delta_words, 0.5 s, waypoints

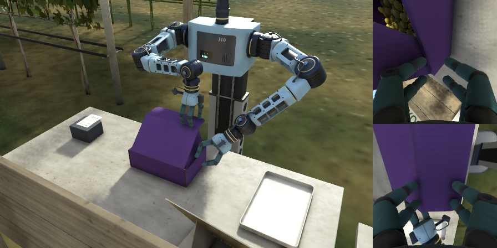R 13 631 1038, -1 100 -1, 49 1 87, 56, tips 19 -36 131, 19 36 131, -19 36 131, -19 -36 131. L 55 747 919, -76 64 -13, 61 61 -51, 28, tips 19 23 131, 19 -22 131, -19 -22 131, -19 22 131. Base. Camera 856, -1 53 85, 100 1 0

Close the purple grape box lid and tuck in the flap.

R right 0 open 1i500500500m500500500r500500500 L left 16 down 9 near 1 tipaway 28 cw 14 tipright 5 open 1t500501500i500500500m500499500r500500500
